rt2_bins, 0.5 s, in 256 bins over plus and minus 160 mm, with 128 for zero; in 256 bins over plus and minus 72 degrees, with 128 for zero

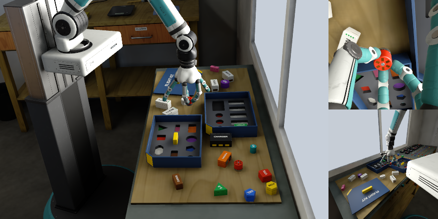R 540 59 913, -1 0 -100, 64 -77 -1, 24, tips 0 -20 146, 97 -32 142, 11 16 146, -12 17 146, -96 -31 142. Base. Camera 1053 -1244 1708, -37 77 -52, 92 39 -8

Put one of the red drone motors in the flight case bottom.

0 206 151 110 128 128 128 240 128 128 128 126 128 129 128 128 128 128 128 128 130 129 129 128 128 128
